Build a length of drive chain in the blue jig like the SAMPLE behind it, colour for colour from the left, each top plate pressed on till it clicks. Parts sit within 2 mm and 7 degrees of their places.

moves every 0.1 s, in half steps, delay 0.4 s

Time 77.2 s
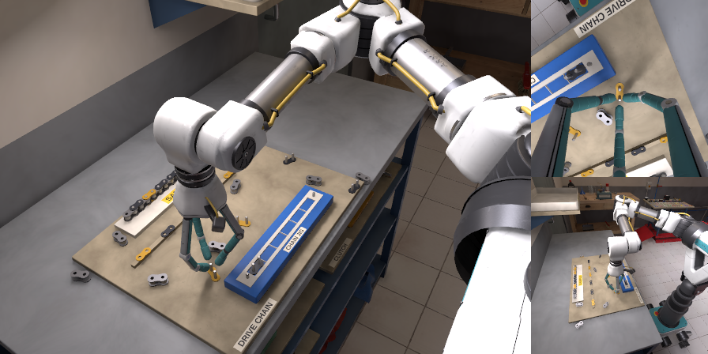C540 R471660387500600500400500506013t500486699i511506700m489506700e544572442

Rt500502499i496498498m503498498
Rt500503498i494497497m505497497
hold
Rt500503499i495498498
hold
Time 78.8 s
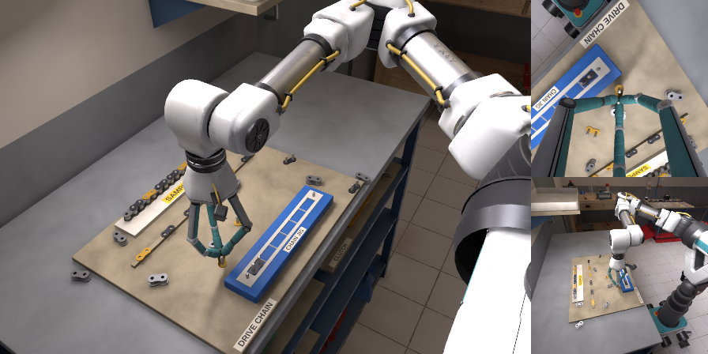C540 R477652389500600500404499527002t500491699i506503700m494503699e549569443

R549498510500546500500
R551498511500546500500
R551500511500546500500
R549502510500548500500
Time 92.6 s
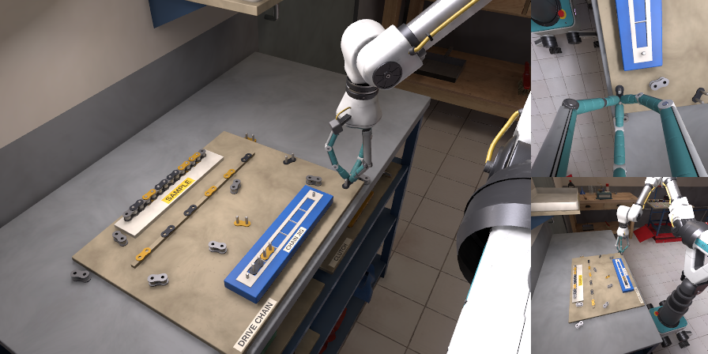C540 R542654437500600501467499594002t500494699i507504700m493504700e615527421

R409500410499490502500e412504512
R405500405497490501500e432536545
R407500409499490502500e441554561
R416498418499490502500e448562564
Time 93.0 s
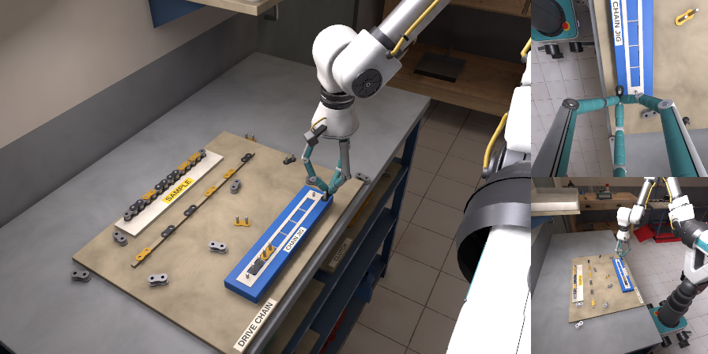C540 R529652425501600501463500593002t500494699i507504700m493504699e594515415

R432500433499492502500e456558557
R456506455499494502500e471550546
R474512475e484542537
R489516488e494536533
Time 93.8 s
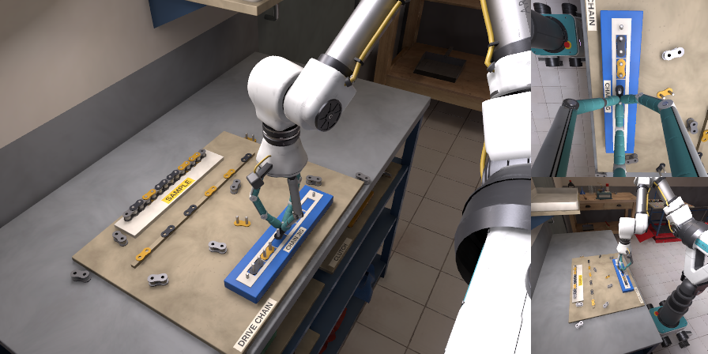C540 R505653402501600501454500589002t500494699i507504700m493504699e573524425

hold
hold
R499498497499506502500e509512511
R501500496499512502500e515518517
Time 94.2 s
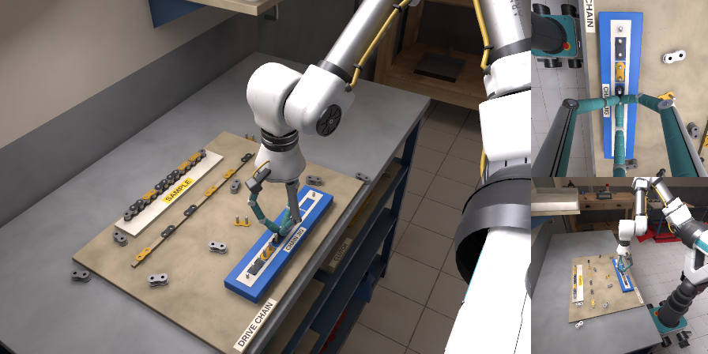C540 R505655402500600500454500589002t500494699i507504700m493504699e573527428

R502502497e516526523
R502504497499508502500e515530525
R501506498e513532526
Re511530522
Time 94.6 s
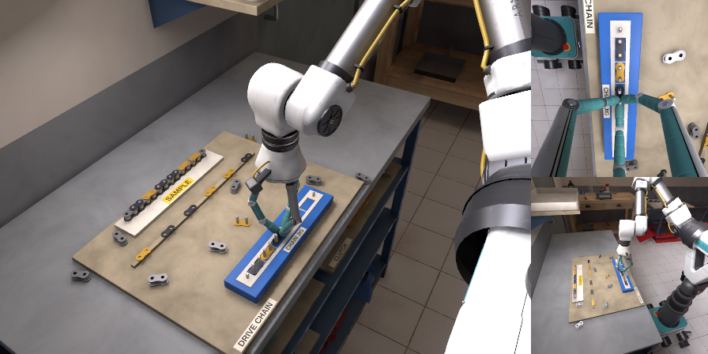C540 R504655402500600500455500589002t500494699i507504700m493504699e573527428

R499504497
hold
hold
hold
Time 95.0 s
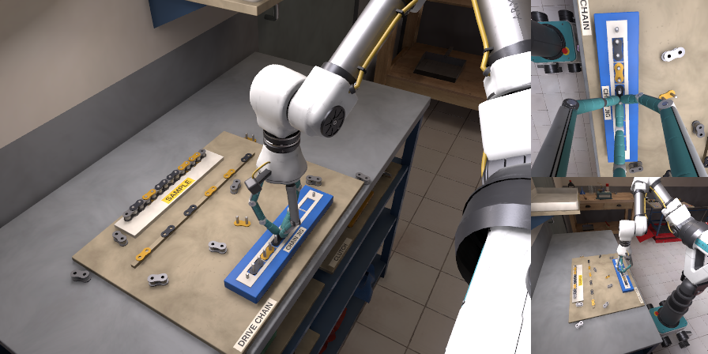C540 R505656402499600499459501591002t500494699i507504700m493504699e575531432

Rt500501500i497499499m503499500e506510509
Rt500499500i500499500m500500501e510518514
Ri501501500m499500500
Rt500498500i502501500m499501499
Rt500498500m498501499
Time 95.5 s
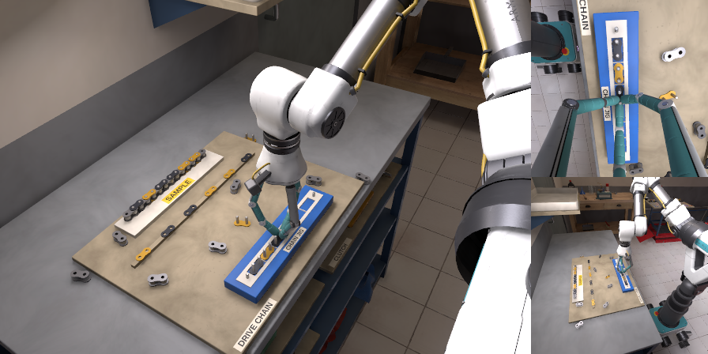C540 R504657402499600499459501591002t500494699i507504700m493504700e575533433

Rt500497500i502502500m497502500
Rt500492500i507504500m493504500
Rt500491500
hold
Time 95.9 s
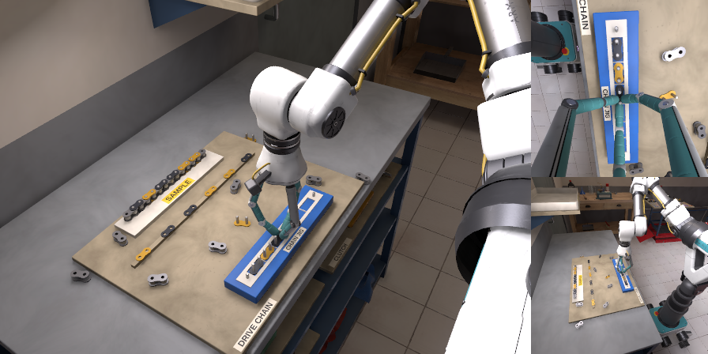C540 R504657402499600499459501591005t500492700i508505700m492504700e576535434

Rm498501500
hold
hold
R499492497e510510507
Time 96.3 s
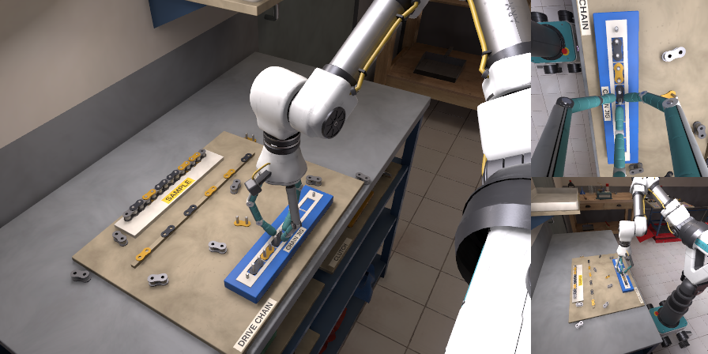C540 R504657402499600499459501591019t500484700i514508700m486508700e576535435

R501482496e518514510
R501474498e524514511
R503470502
R504474519500504500500
R507484546501512498500
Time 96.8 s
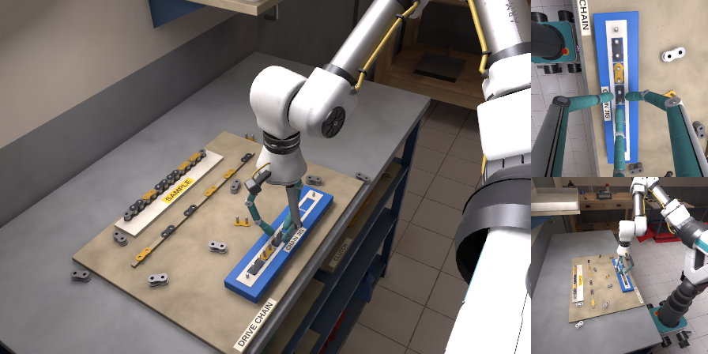C540 R504656402499600499459501591024t500482700i516509700m484509700e576535435

R513492577501518498500
R517496606501522498500
R520496623500522500500
R522498634501524498500e567548522
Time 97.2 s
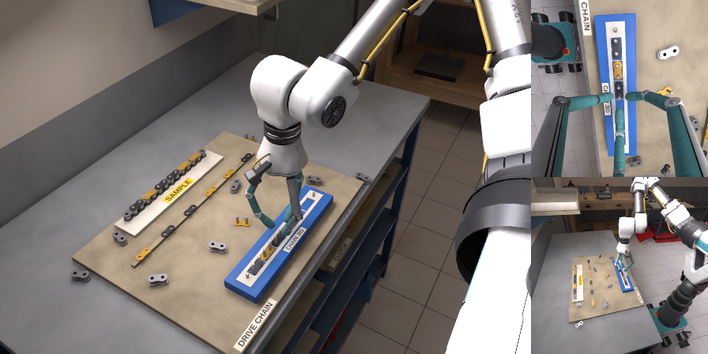C540 R505652403499600499460501592024t500481700i516509700m484509700e579536436

R522498637503524499500e561546518
R522498637503524499500e550542515
R522498637503524499500e538536512
R522498637503524499500e529532510
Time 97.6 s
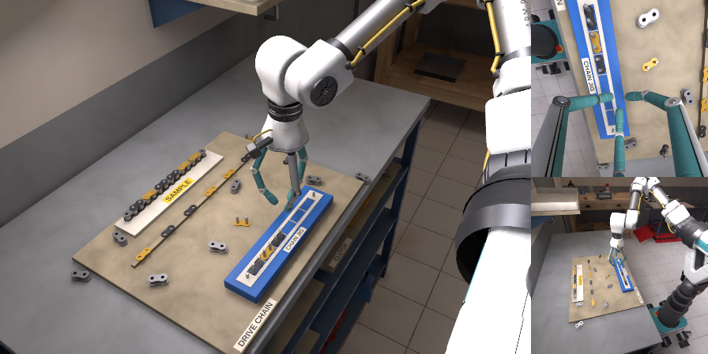C540 R507652420499600498471501596024t500481700i516509700m484509700e588540438

R523504635503524499500e516532511
R523514632502524497500e506528512
R521522614501524498500
R515526588503520499500
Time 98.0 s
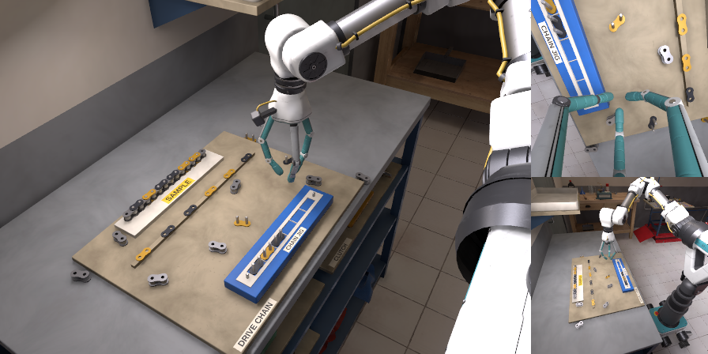C540 R510652442499600499484501599024t500481700i516509700m484509700e597547440

R509520557503514499500
R507512529
hold
hold
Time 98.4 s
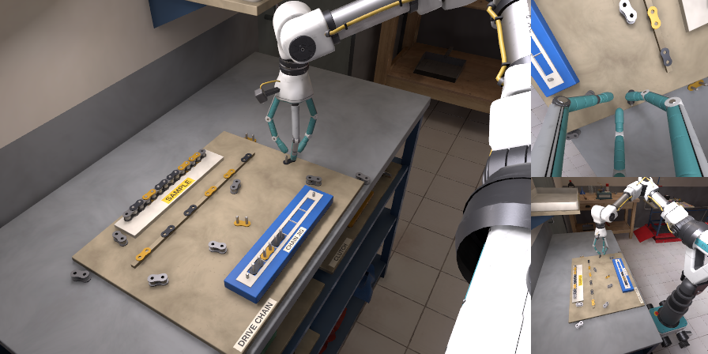C540 R514655463500600499497501600024t500481700i516509700m484509700e599551442

hold
hold
R499506497500498500500t500503500i497498500m503499500
R497518498500496500500t500506500i495497500m505498500
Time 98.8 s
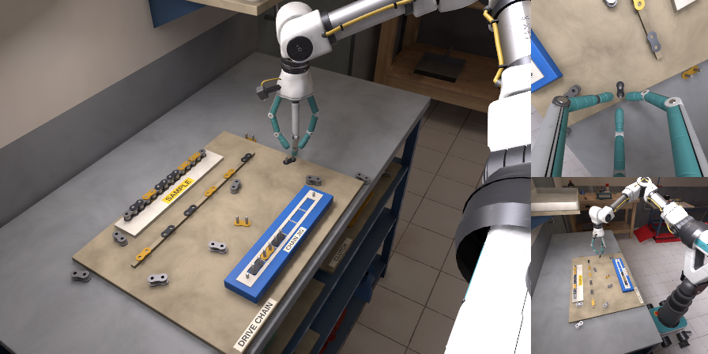C540 R515657469500600500502500600024t500481700i516509700m484509700e598553443

R497524498
R497526498502496501500t500506500i495497500m504497500
R499518497t500506500i495497500m504497500
R501512496t500506500i495497500m504497500
Rt500506500i495497500m504497500
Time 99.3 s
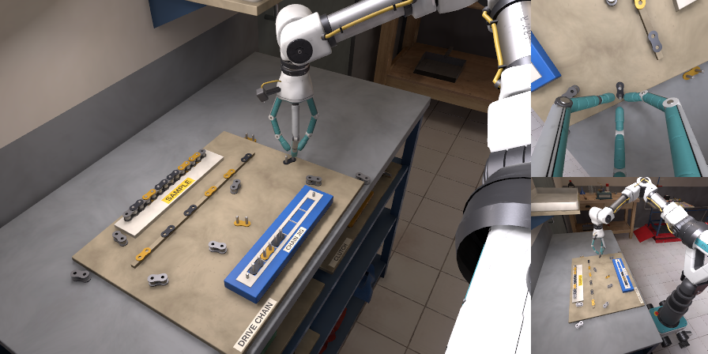C540 R514659469500600500501500600016t500486700i512507700m487508700e597553443

Rt500506500i499499500m505497500
Rt500503498i495497497m504498498
Rt500503498i494497497m505497497
Ri494496497
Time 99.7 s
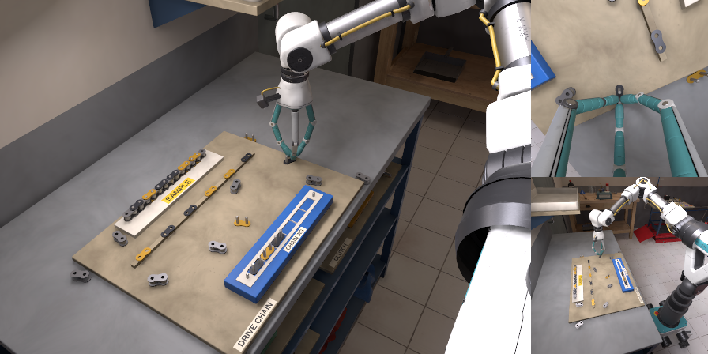C540 R514662469500600500499500600004t500492700i507504700m492505700e597554444

Ri495497498m505498498
hold
hold
R502486494
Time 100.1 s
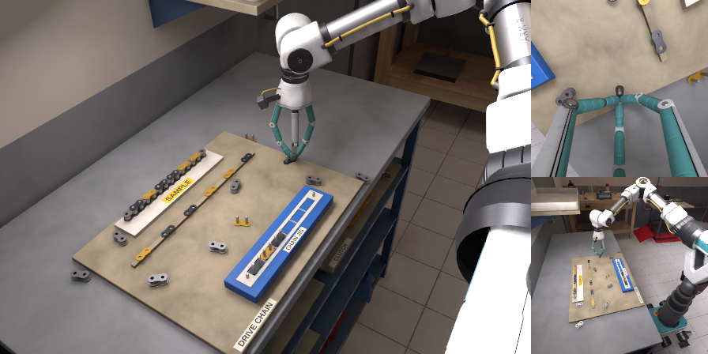C540 R514663469500600500499500600002t500494699i506504700m492504699e596554444

R500470486500496500500
R499450463500490500500
R495436436501484498500
R493442405501480498500
R491458382501476498500
R490478369498474499500
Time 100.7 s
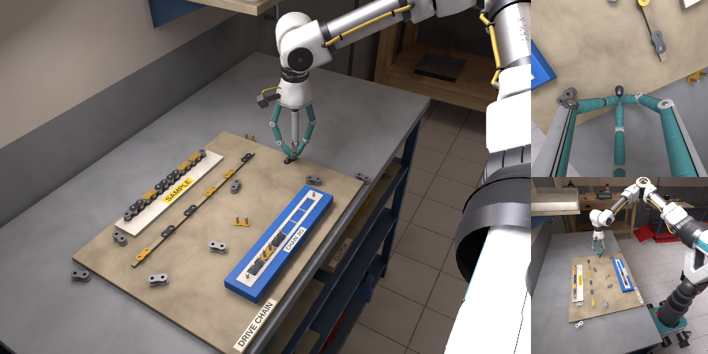C540 R514661468499600500499500600002t500494699i506504700m493504699e597554443

R491490365498474499500
R489496364498474499500
R491498362498474499500e479482495
R491498362498474499500
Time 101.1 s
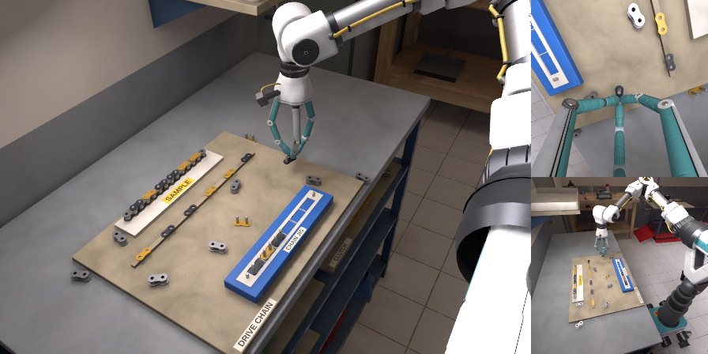C540 R513653456500600501489499599002t500494699i506504700m493504699e599550441

R491498365497474501500i495498499
R493498376499474502500
R493498393499476502500
R496504424500482500500
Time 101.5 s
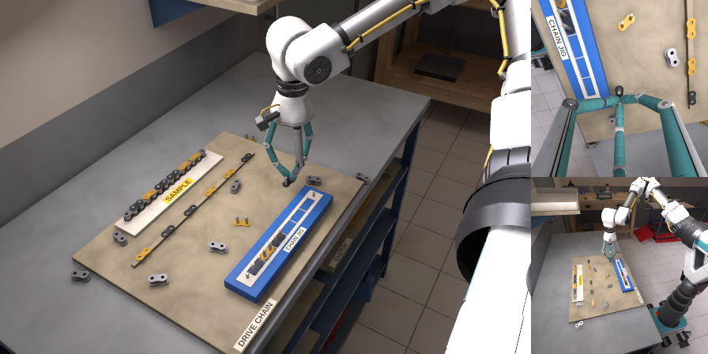C540 R511652435500600501475499597002t500494699i507504700m493504699e596545440

R499512453498488499500
R499516477i494498498
R501516488497498501500
R501512496
